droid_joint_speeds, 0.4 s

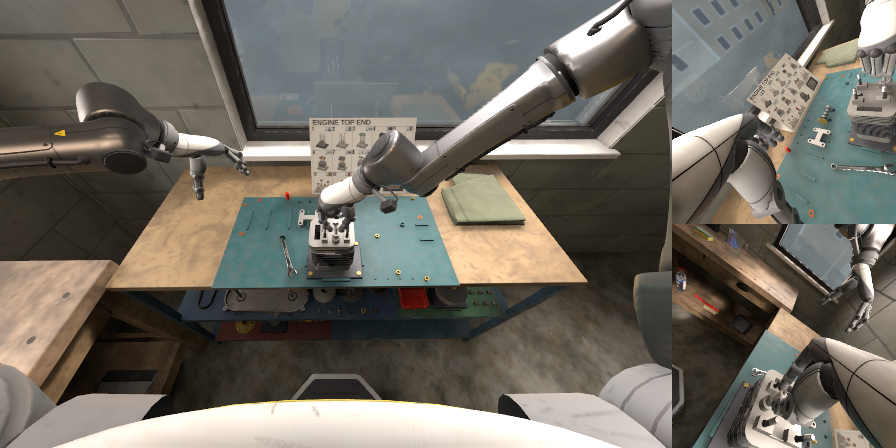R joints 113 46 -133 121 6 2 87, 491 2 224, 1 -1 -100, 10 100 -1, 4, tips 16 36 134, 17 65 135, 7 47 71, -11 44 63. L joints 74 89 -76 129 77 -44 30, 580 287 297, 0 0 -100, -81 58 0, 104, tips 8 13 132, 25 -115 134, 7 -115 134, -11 -116 130. Torso joints 826. Base. Head 0 50. Camera 132 2 670, 64 0 -77, 0 -100 0

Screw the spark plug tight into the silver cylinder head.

[-0.08, -0.39, 0.11, -0.90, -0.56, 1.75, -1.00, 0.95, -0.001, -0.005, 0.000, -0.002, 0.006, 0.000, 0.000, -0.005, 0.013, 0.000, -0.006, 0.020, 0.00, 0.01, 0.00, 0.01, 0.00, 0.00, 0.00, 0.00, 0.000, 0.000, 0.000, 0.000, 0.000, 0.000, 0.000, 0.000, 0.000, 0.000, 0.000, 0.000, 0.000, 0.000, 0.000, 0.000, 0.00, 0.00]
